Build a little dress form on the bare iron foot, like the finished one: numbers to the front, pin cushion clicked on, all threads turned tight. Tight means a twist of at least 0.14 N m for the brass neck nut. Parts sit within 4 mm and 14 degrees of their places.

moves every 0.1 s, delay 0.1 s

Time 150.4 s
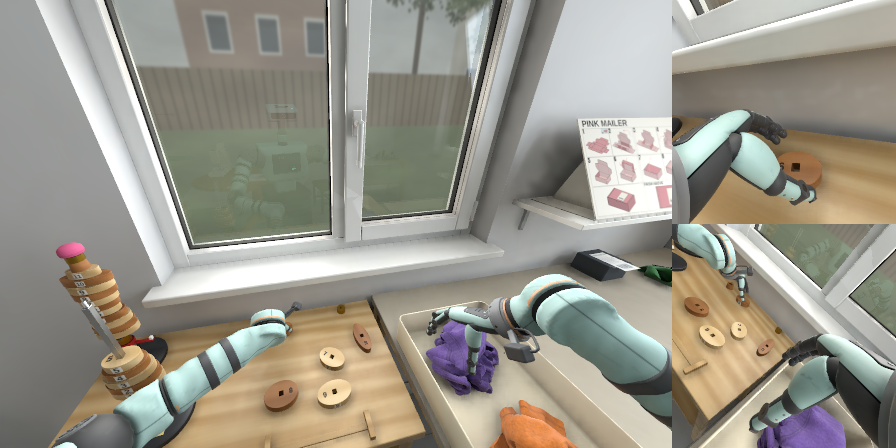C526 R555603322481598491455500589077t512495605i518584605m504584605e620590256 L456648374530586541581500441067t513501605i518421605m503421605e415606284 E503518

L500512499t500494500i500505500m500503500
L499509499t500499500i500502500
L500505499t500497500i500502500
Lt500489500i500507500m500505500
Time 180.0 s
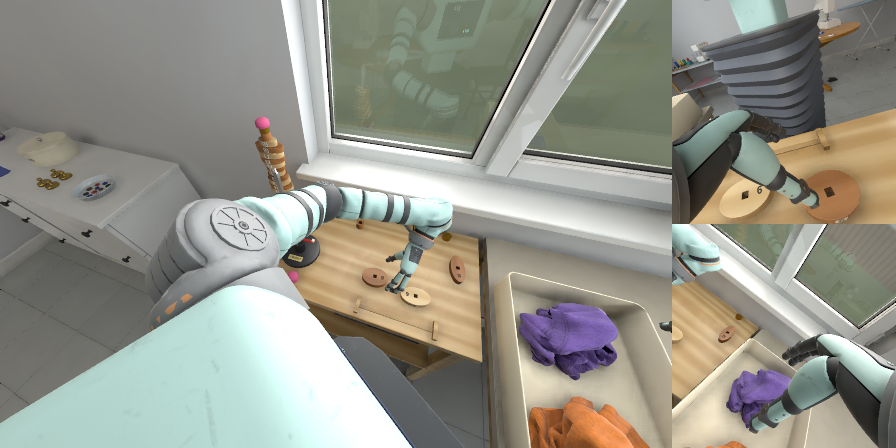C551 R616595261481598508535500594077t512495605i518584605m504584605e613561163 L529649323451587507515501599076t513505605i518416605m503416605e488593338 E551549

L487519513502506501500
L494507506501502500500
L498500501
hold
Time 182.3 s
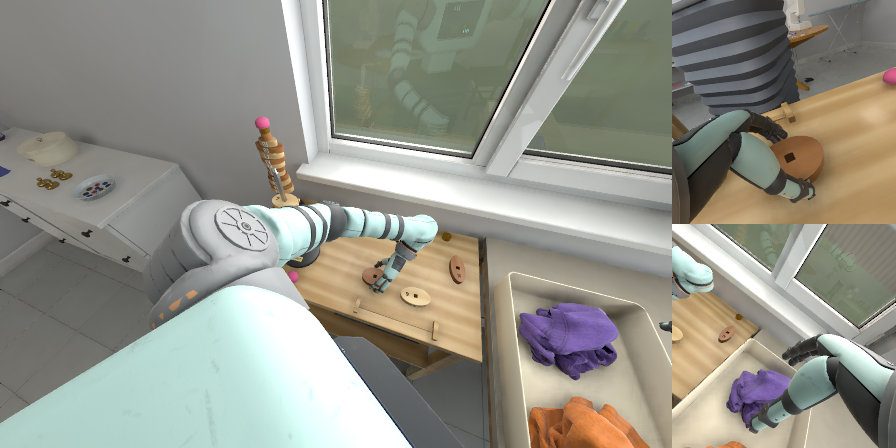C551 R616595261481598508535500594077t512495605i518584605m504584605e613561163 L524666329450586514527500596064t513498605i518422605m503422605e490600332 E551549

Lt500495500i500505500m500505500
L499499499i500504500m500505500
Li500504500m500505500
L499499500t500501500i500505500m500501500
L499499500t500501500
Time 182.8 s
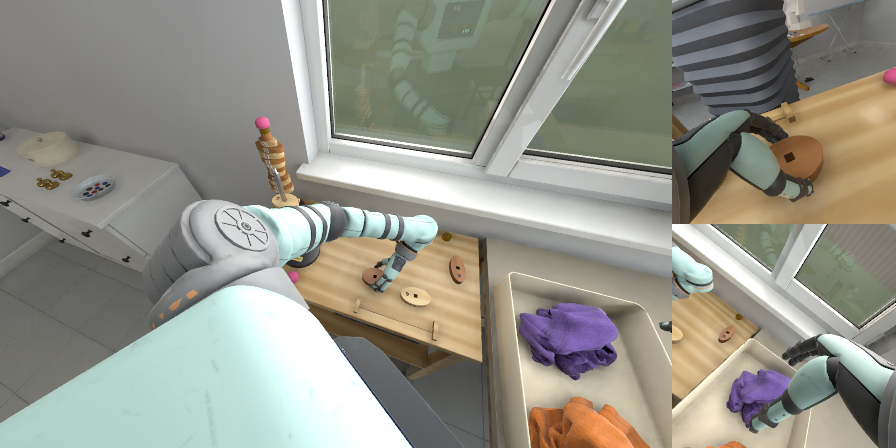C551 R616595261481598508535500594077t512495605i518584605m504584605e613561163 L524666329450586514527500596057t513495604i518426605m503426605e490600332 E551549

Lt500496500i500501500m500501500
Lt500485500i500505500m500504500
Lt501478498i500510500m500506499
Lt501477497i500512499m500507499
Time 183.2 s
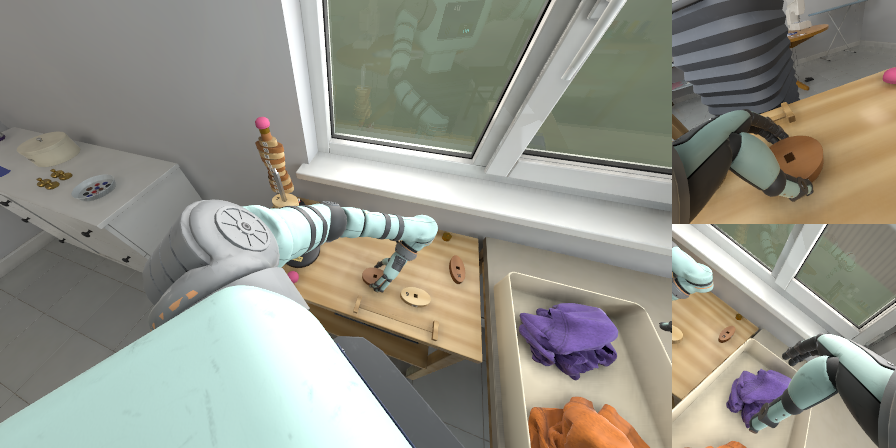C551 R616595261481598508535500594077t512495605i518584605m504584605e613561163 L524666329450586514527500596055t513494605i518427605m503427605e490600332 E551549

Li500514499m500509499
hold
Li499514499
hold
L499491499
L500478498500498500500
L504473486500493499500
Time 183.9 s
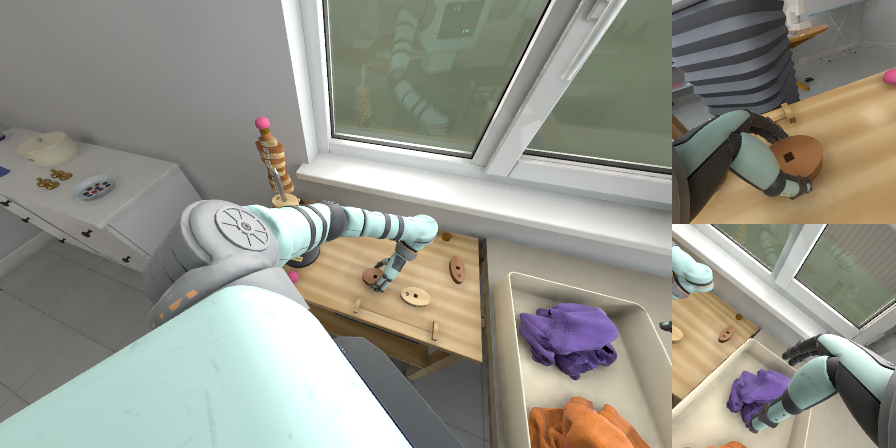C551 R616595261481598508535500594077t512495605i518584605m504584605e613561163 L524665329450586514527500596053t513493604i518427605m503427605e489599332 E551549

L510479466500485500500
L513489450500479500500e493510494
L514497443499476500500e490519486
L513501440499473500500e487523483
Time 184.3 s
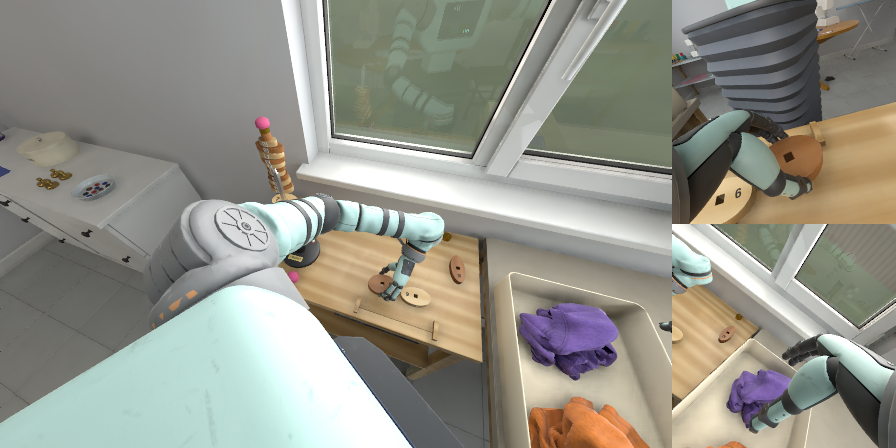C551 R616595261481598508535500594077t512495605i518584605m504584605e613561163 L529657312449586502503499600053t513493604i518427605m503427605e484601333 E551549

L510502440499471500500e481525481
L503498443499470500500e472524482
L494491448500470499500e461521484
L483481463500470499500e449513490
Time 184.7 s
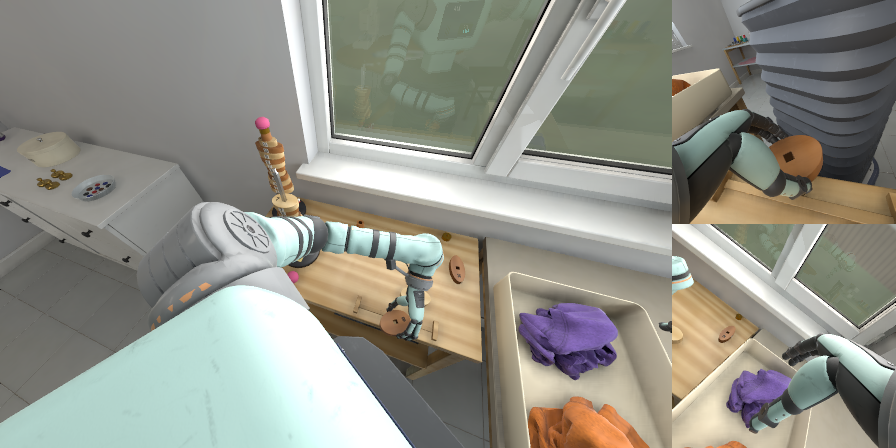C551 R616595261481598508535500594077t512495605i518584605m504584605e612561163 L532657289451586483467499594053t513493604i517427605m503427605e477609328 E551549

L472469485499470499500e437501499
L466463505499470500500e432489503
L466463518499470500500
L469464525499470500500
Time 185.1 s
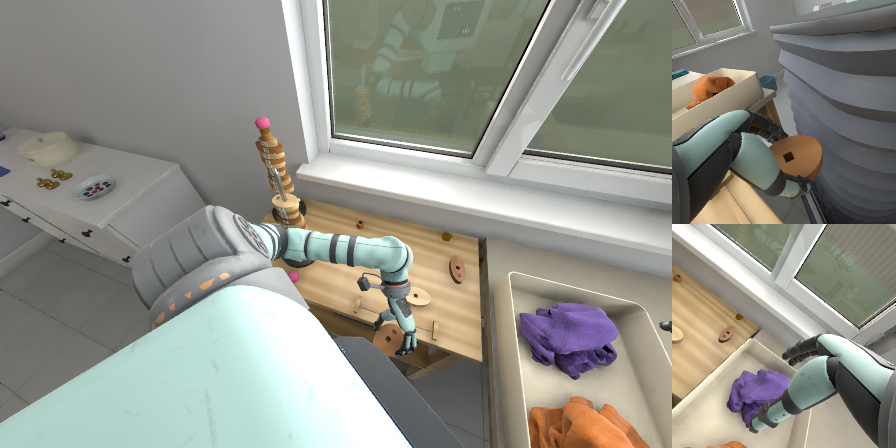C551 R617595261481598508535500594077t512495605i518584605m504584605e613561163 L522645281464586464429499570053t513493604i517427605m503427605e451609326 E551549

L471465529499470500500
L473466531499470500500e440465492
L474467532499471500500e445464486
L474467533500471501500e449462481
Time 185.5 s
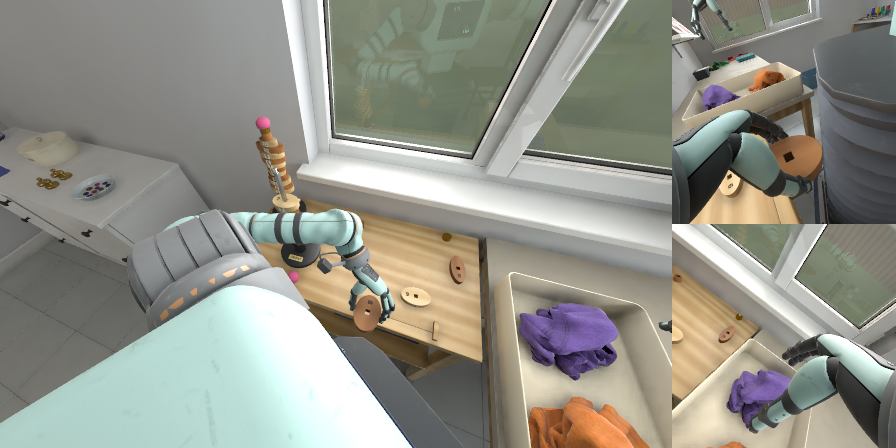C551 R617595261481598508535500594077t512495605i518584605m504584605e613561163 L511630292484586452405501532053t513493604i517427605m503427605e423596325 E551549

L474467535500470501500e454462475
L475467536500470500500e459466470
L476467536500470500500e465471467
L476466537500470500500e472476466
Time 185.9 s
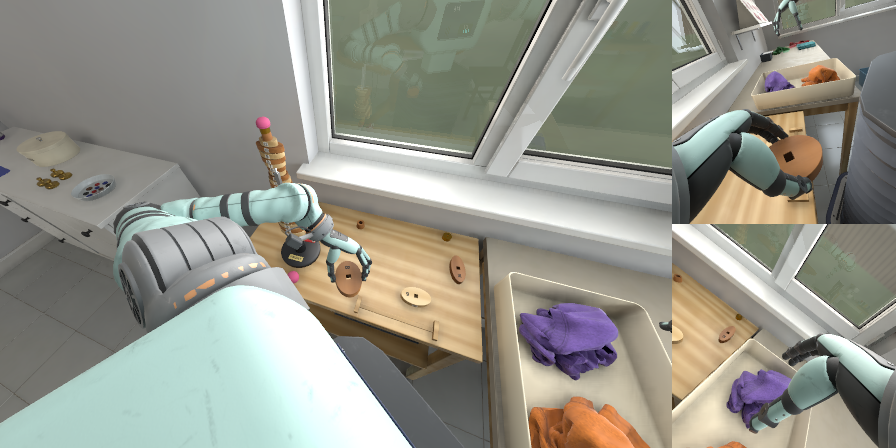C551 R617595261481598508535500594077t512495605i518584605m504584605e613561163 L501615307507586449401500488053t513493604i517427605m503427605e403579314 E551549

L475465539500471500500e477481467
L475465540500470500500
L475464542500470500500
L475462543501471500500e491491482
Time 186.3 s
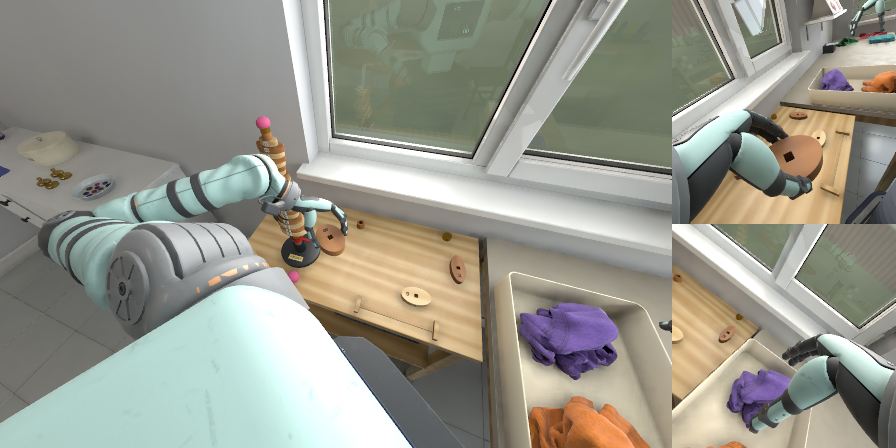C551 R617595261481598508535500594077t512495605i518584605m504584605e613561163 L491600324528585456416500446053t513493604i517427605m503427605e393570301 E551549

L474462544501471500500e497499489
L475462545500473500500e500501499
L476462545500475500500e502498508
L478466540501479500500e503496511
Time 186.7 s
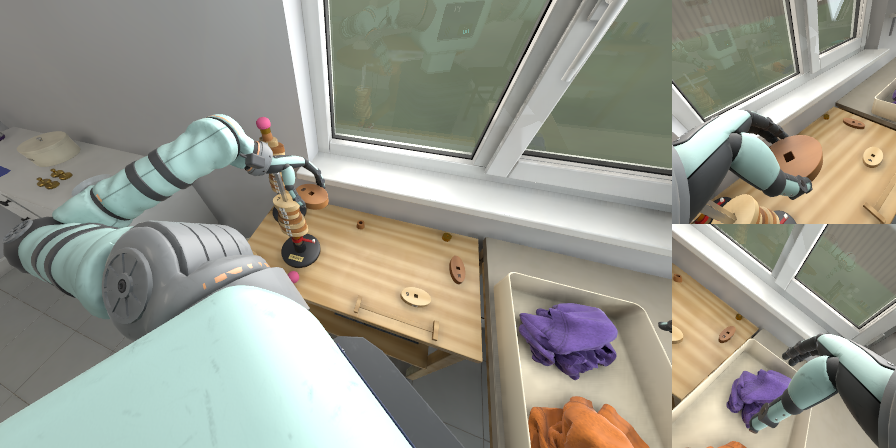C551 R617595262481598508535500594077t512495605i518584605m504584605e613561163 L481585344543585471445500417053t513493604i517427605m503427605e391568297 E551549

L482473531501484500500t500479498m501509499e502494509
L489481520501489500500
L494491509
hold
